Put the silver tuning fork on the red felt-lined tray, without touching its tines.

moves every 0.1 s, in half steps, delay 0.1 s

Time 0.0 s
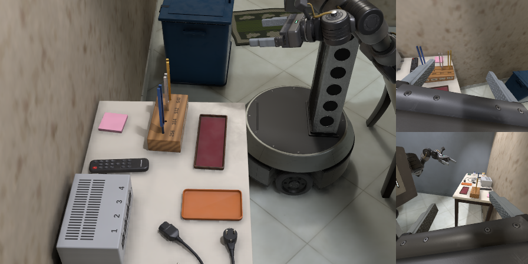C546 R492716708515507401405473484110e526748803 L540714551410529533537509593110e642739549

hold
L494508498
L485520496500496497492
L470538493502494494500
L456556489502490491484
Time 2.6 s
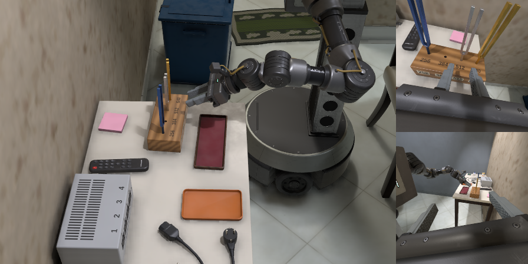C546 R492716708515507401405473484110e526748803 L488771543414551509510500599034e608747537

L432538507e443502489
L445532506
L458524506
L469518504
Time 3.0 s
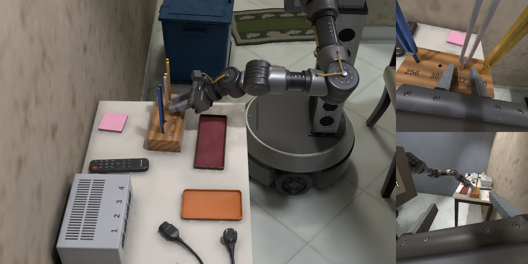C546 R492717708515507401405473484110e526748803 L476778544415551510512500599034e597746535

L483508502
hold
hold
hold
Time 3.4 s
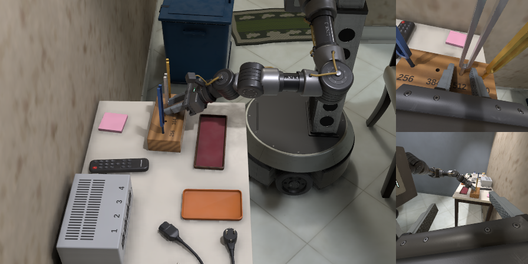C546 R492716708515507401405473484110e526748803 L474779545414551510512500599034e595746534

L500500500500500500466
hold
hold
hold
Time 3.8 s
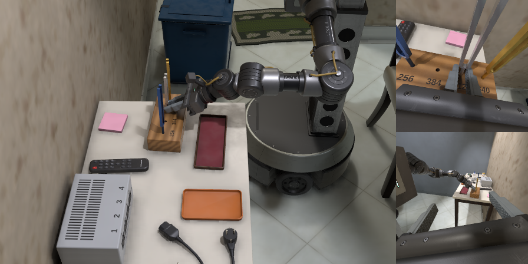C546 R492716708515507401405473484110e526748803 L473779545414551510512500599007e595746534

hold
hold
L500490500
L500476500
L500458500
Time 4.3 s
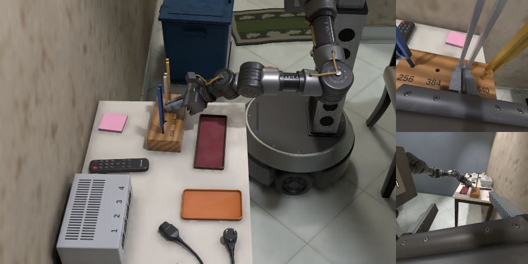C546 R492717708515507401405473484110e526748803 L473777545414551510512500599006e595745534

L500446500e495482494
L508444493497504498500e496478492
L518448483490510493500e496468489
L529462472484514485500e497462488
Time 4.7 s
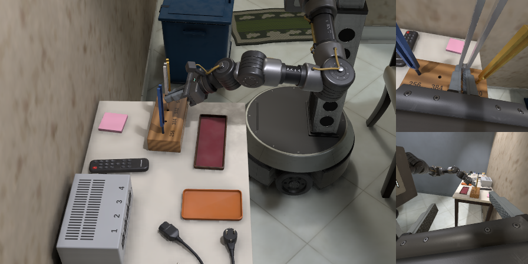C546 R492717708515507401405473483110e526748803 L475766543416553511515503599006e595740532

L535482467477518480500
L537498465474522478500
L535508467474522478500
L531510469474522478500
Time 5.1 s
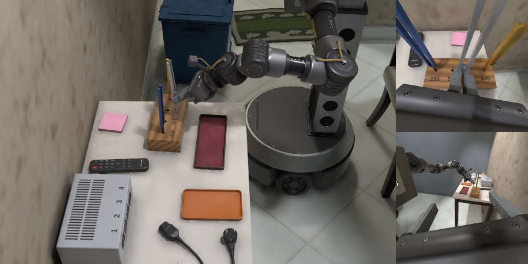C546 R492716708515507401405473484110e526748803 L482765536426566512530516594006e594732530

L530510470474522478500
L528508473474522478500
L526508475474522478500
L526510475474522478500
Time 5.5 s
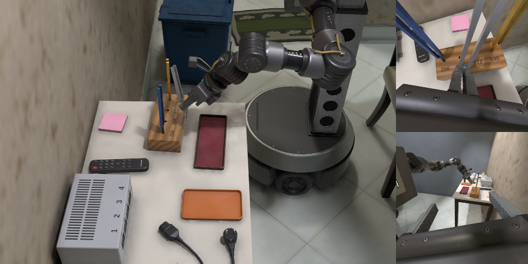C546 R492716708515507401405473484110e526748803 L488767530438578510547527584006e590725529

L525510474474522478500
L524510475474522478500
L524510478474522478500
L524508478474522478500e477468498
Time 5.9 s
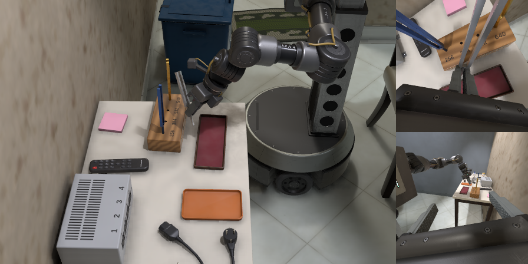C546 R492716708515507401405473484110e526748803 L493769525452588503564532570006e585719528

L524508478474522478500
L522510481476518479500
L515506484480516483500
L512506487484514485500
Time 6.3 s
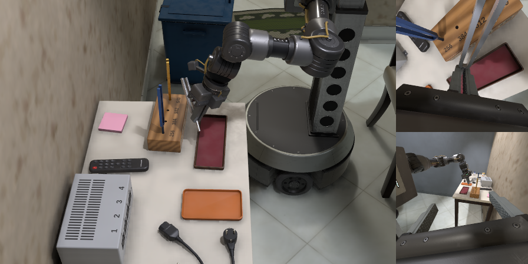C546 R492716708515507401405473484110e526748803 L497771521465593494577533555006e580714528

L511504488486512489500
Re498500499 L512504491489508492500e493484500
L508502493492506494500e494484501
L506504495493506492500e493486500
